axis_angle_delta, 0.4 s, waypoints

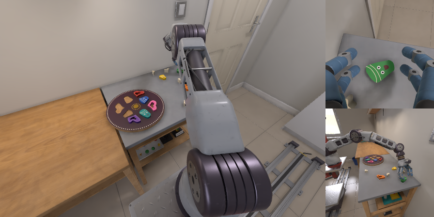R 1025 -468 65, 11 -56 -82, -98 -20 0, 78, tips 18 -47 147, 18 47 146, -18 47 147, -18 -47 147. Camera 303 149 517, 60 -36 -72, -51 -86 0

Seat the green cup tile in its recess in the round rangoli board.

position: 0.0 0.1 -3.4; rotation: 0.00 0.05 1.00 1.3; gripper: 7.9; thumb: 0.0 0.0 0.0; index: 0.0 0.0 0.0; middle: 0.0 0.0 0.0; ring: 0.0 0.0 0.0
